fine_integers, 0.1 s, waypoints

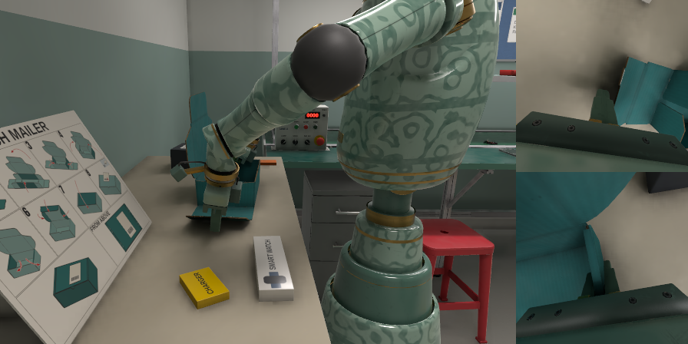R 457 -191 19, 45 -2 -89, -4 -100 1, 9. L 444 200 25, 14 -26 -96, -3 -97 26, 0. Base. Camera 334 938 361, 2 -96 -28, -100 -3 1
45662,-19134,1883,30429,-568,7208,904,44449,19950,2499,28720,-180,2101,0,0,0,0

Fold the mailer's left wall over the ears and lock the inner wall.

45903,-19450,572,30265,-568,7803,0,44936,16087,1839,27817,-36,2555,3,-14,47,24
